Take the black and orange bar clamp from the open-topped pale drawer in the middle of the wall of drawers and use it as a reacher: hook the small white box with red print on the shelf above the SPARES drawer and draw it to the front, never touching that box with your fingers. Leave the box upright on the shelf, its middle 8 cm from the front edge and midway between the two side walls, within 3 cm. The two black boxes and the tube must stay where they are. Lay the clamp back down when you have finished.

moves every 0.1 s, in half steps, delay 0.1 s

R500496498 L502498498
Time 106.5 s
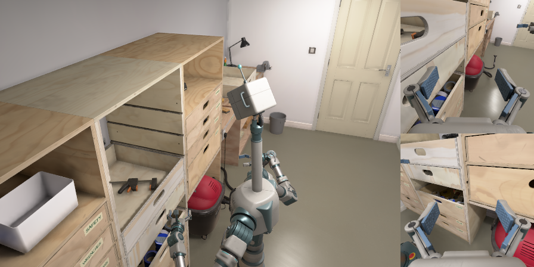C529 R566799687402507483483503598096e639827627 L468798562501507600600499499096e494807433

R502494498 L502494498
R502488498e498494502 L500486498e502494502
R502478496e496488501 L501478496e504486502
R502468496e496478501 L502470496e506478503
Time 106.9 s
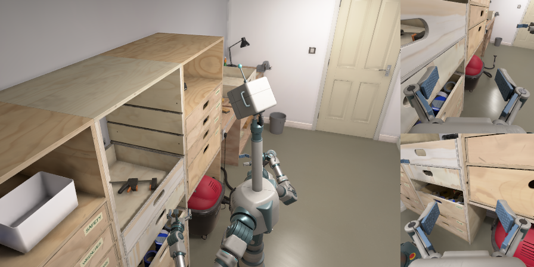C529 R566797688402507483483503598096e639827627 L468796562501507600600499499096e494806433

R502462496e496470501 L502462498e506470503
R500454498e496464501 L502454498e503462504
R500448498e498462504 L502448498e502458502
R500444498e499460506 L500444498e500456502
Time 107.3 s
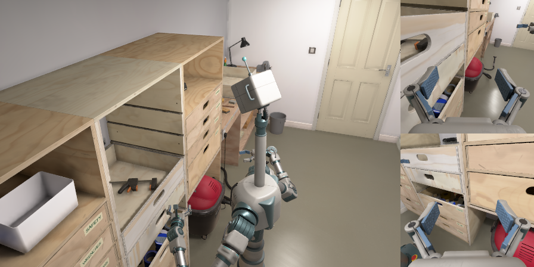C529 R566787687402507483483503598096e638818628 L468786562501507600600498499096e495797434

R502448498e499460504 L500448498e500458502
R502454498e500462502 L501456496e504462501
R501456496e500462500 L501458496e504462501
R501458496e500464498 L500458498e504464502
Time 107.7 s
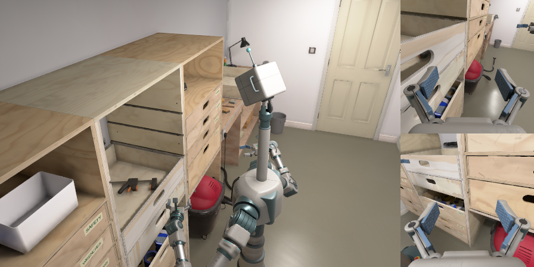C529 R566777687402507483483503598096e638809629 L468776562501507600600498499096e495788434

R502458498e498462500 L502458498e502462502
R502458498e498462500 L502460498e504462501
R500456498e498462500 L502458498e504462501
R500454498e500460500 L502454498e502460502
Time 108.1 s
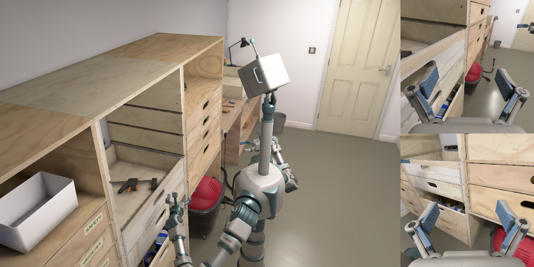C529 R566769687402507483483503598096e638803629 L468768562501507600600498499096e496781434

R500456498e500460500 L501456496e502460500
R502454496e500460500 L501456496e502460500
R502456496e498462500 L500458498e502462502
R500456498e498462500 L502456498e502462502
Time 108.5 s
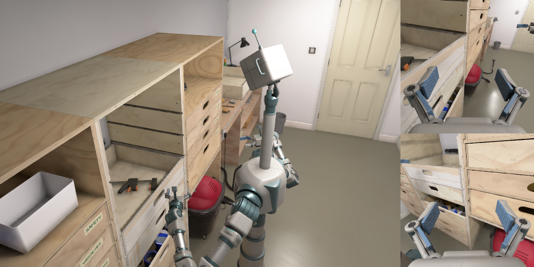C529 R566759687402507483483503598096e638792629 L468758562501507600600499499096e496771435

R500456498e498460500 L502456498e502462500
R502454498e500458500 L501456496e502460500
R502456496e500460500 L501458496e502460500
R501456496e498462500 L501458496e502462500
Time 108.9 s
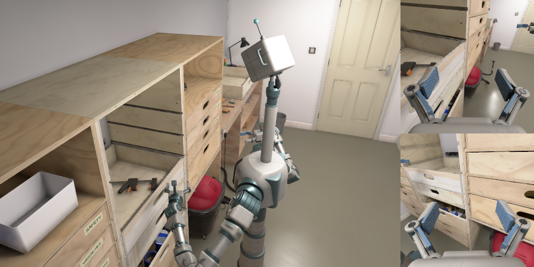C529 R566750687402507483483503598096e637783629 L468749562501507600600499499096e497762435

R501456496e498462500 L500458498e502462502
R502456498e498460500 L502458498e502462502
R502456498e498460500 L502456496e502460500
R502456498e498460500 L502456496e502462500
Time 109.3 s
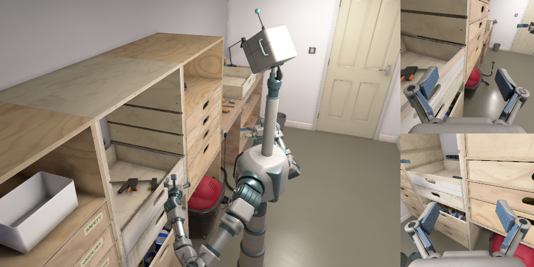C529 R566741688402507483483503598096e637774629 L468740562501507600600499499096e497753435

R501456496e498460500 L502456496e502462502
R501460496e496462498 L500462498e504464502
R502470496e497466496 L500470498e506470503
R502480496e499478496 L502478496e504482502
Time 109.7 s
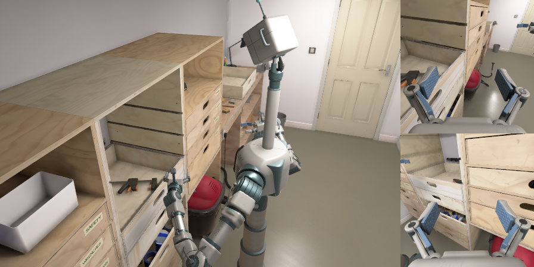C529 R566734687402507483483503598096e637768629 L468733562501507600600499499096e497747435

R502486496e498490500 L502486496e502492500
hold
R500494498
hold
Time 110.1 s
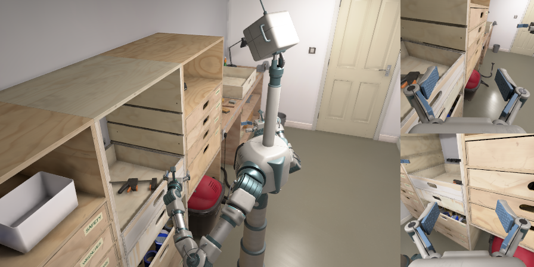C529 R566732687402507483483503598096e636765628 L468731562501507600600498499096e498744436

hold
L502496496
L507498489
L513498477
L521500460502502498500
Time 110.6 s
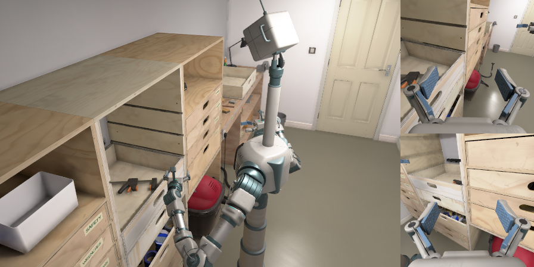C529 R566732688402507483483503598096e636765629 L468731561501507600600498499096e499744435

L529500443502504496500
L537502430502504496500
L542504423502504496500
R502496496 L545504419502504496500
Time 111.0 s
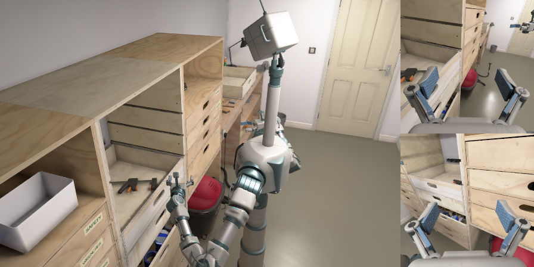C529 R566732688402507483483503598096e636765629 L474732550503506600600496498096e509741425

L545504419502504496500e592486455
L544504421502504496500
L542504423504504497500
L539504430502504496500
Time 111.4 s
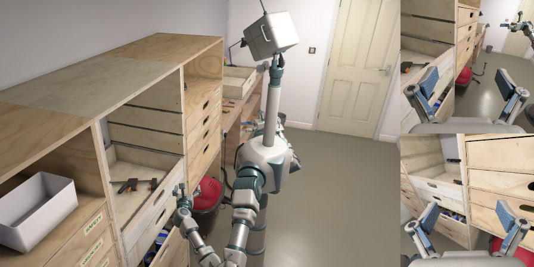C529 R566732687402507483483503598096e636765629 L485734531505504600600493495096e535738414

L532502440502504496500
L522502456
L513500473
L506500487
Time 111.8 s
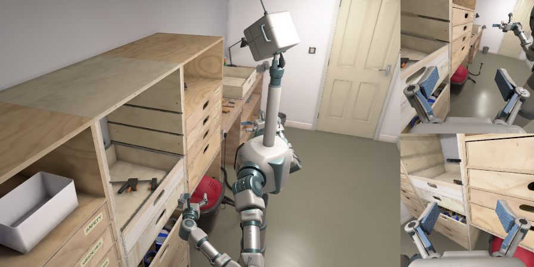C529 R566732687402507483483503598096e636765629 L491735519507503600599491493096e549740414

hold
L500498498500502500500
hold
hold
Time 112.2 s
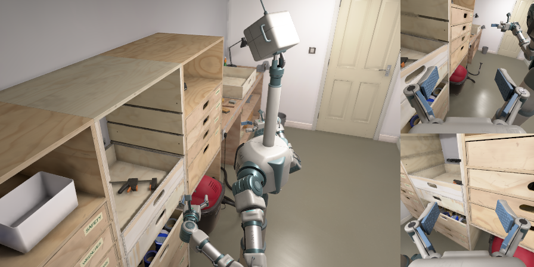C529 R566732687402507483483503598096e636765629 L492735518508503600599491492096e549740414

L498498500
hold
B502502501
B508508503
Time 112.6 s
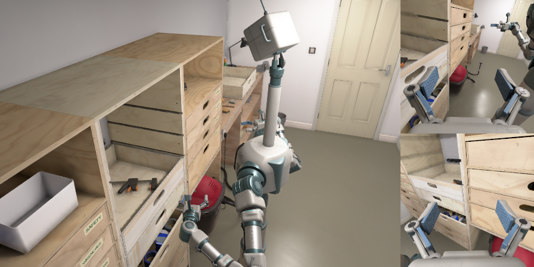C529 R566732687402507483483503598096e636765629 L491735519508503600599492492096e549740414

B516516505
B524525508
B531533511
B537539513
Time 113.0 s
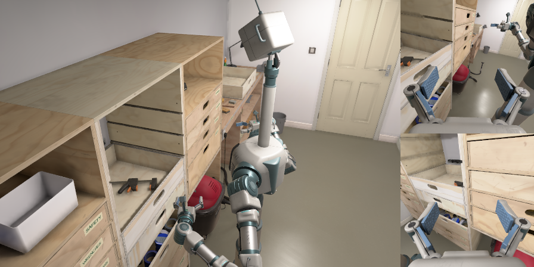C529 R551733682402506480480504598096e621765623 L481734512505503600600492495096e540741407

B541543514
B544546515
B544546516
B544545516
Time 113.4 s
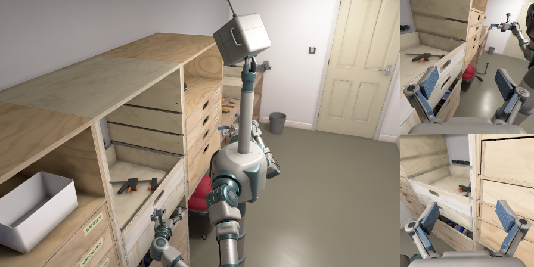C529 R524732668403507476476503597096e601765615 L460735495502503600600491499096e527741397

B542543515
B538539513
B533533511
B526527509
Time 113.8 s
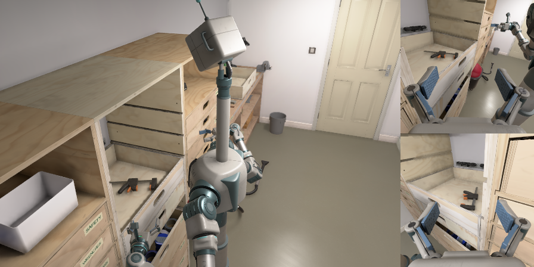C529 R492731652404507472472503596096e569765603 L437735476497502600600491503096e506740380

B518519507
B510511504
hold
hold
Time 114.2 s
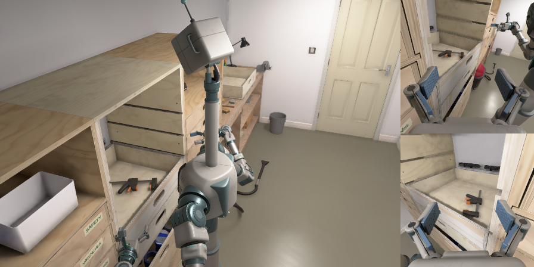C529 R484731647405507470471503596096e562765600 L431735470496502600600491505096e501740375

hold
hold
hold
hold
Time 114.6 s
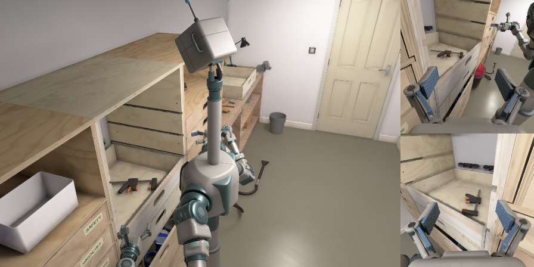C529 R486732650405507470471503596096e562765600 L432734473496503600600492505096e501740375

hold
hold
hold
hold
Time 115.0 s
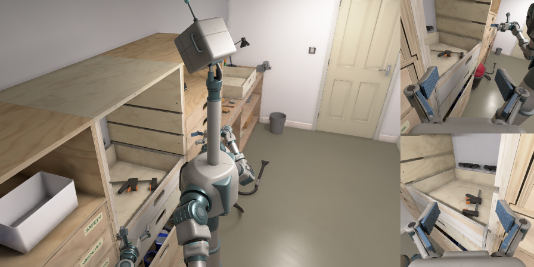C529 R485732648405507471471503596096e562765599 L432735472496503600600491505096e502740375

R493498495501500496500
R485498490501502492500
R473498478502504486500
R458496468505504478500
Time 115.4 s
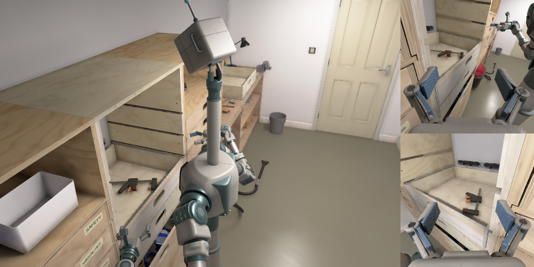C529 R482732646405513472472504596096e563764599 L432735472496503600600491505096e502740375

R443494456506504470500
R432496449507506465500
R424496444505508462500
R422496444505508460500
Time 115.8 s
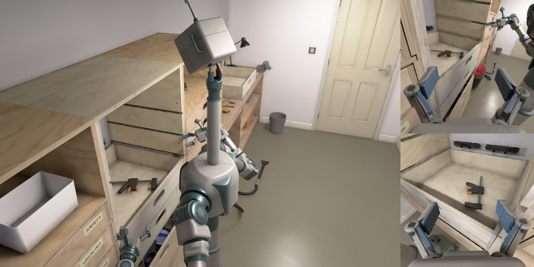C529 R470731637409534476476506597096e566758604 L432735472496503600600491505096e502740375

R422496444505506460500
R422496444505506462500
R418498445504510468500
R416502449503514474500
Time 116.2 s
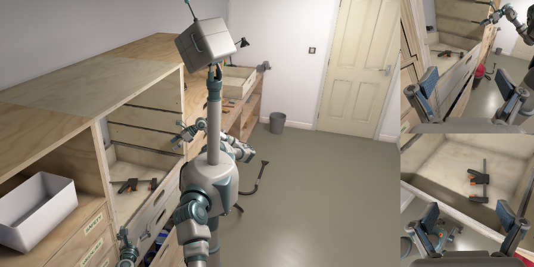C529 R452731625422560482483508598096e564742623 L432735472496503600600491505096e502740375

R413504453503516480500
R409506454503518488500
R409510456503522492500
R407510458504524497500
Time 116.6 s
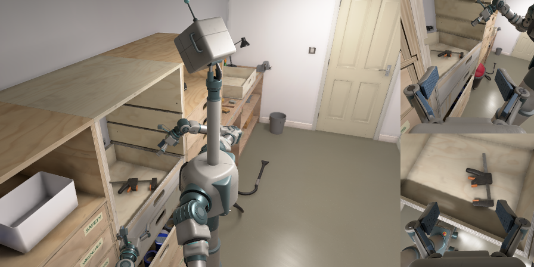C529 R433733615429570492497507600096e546721643 L432735472496503600600491505096e502740375

R406510460504524499500
R406512460504522497500
R407512458502522496500
R407510458502522496500
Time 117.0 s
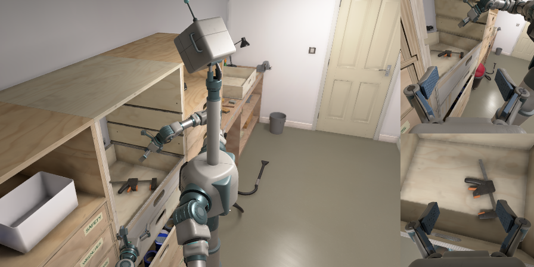C529 R410737605432573508516504599096e508685649 L432735472496503600600491505096e502740375

R411510458504522497500e352408447
R416508459504522499500e363424434
R428506465502518498500
R443504473500514498500
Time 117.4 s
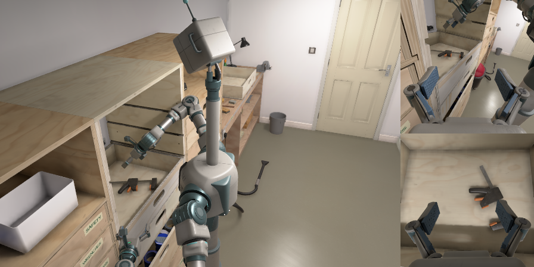C529 R391740596437575520531501595096e479669637 L431735472496503600600491505096e502740375

R464502483500510500500
R481498494502506500500
R492496499
hold
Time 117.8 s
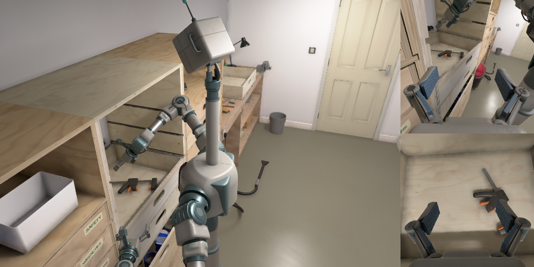C529 R385741593439575524536500593096e472668631 L431735472496503600600491505096e502740375

hold
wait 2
R504496502
R505496505
hold
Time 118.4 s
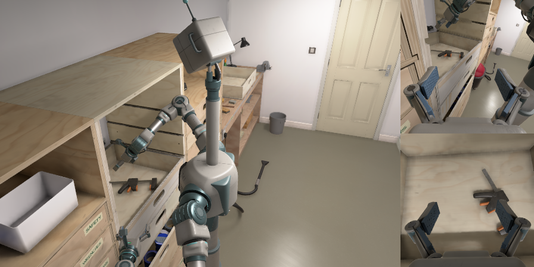C529 R385741594438575524536500593096e472668632 L431735472496503600600491505096e502740375

R504496502
hold
hold
B500500503
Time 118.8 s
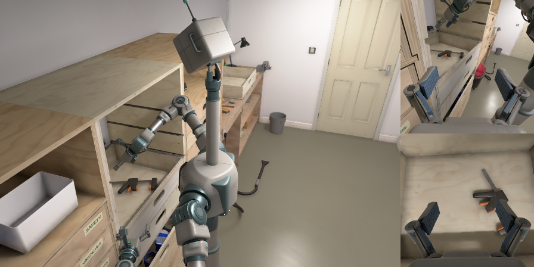C529 R386741594438575524536500593096e472668632 L432735472496503600600491505096e502740375

B498498512
B496494526
B494491540
B492488552
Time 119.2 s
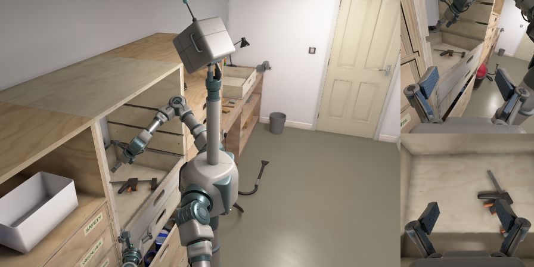C529 R382741588437575520530500595096e468668631 L435735468490503599599491510096e508740376

B491486561
B490485567
B489484572
B489484572
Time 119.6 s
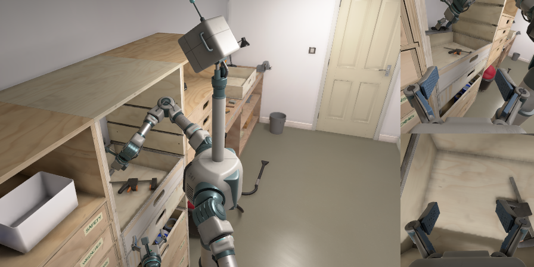C529 R374741568435575508512500599096e452668628 L449735461471503596595491529096e536740383

B490484569
B491486563
B492488555
B494491544
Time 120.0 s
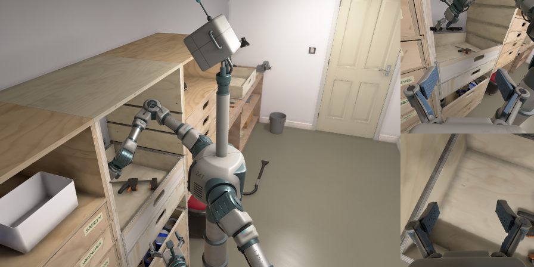C529 R370741546434575494491500600096e433668619 L465735456452503588588491548096e567740398

B495493531
B497496517
hold
hold
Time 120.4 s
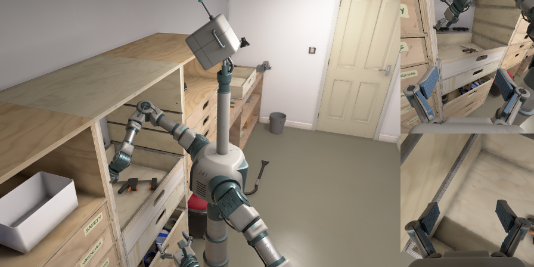C529 R370741537435575489483500599096e425668613 L471735455445503584583491555096e581740407

hold
hold
hold
hold
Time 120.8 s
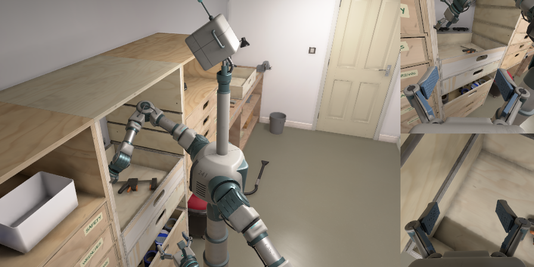C529 R370741537435575489483500599096e425668613 L471735455446503584584491554096e580740407

hold
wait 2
R501500506500502498500
R499512526499508494500
R493534558498522484500e504504513
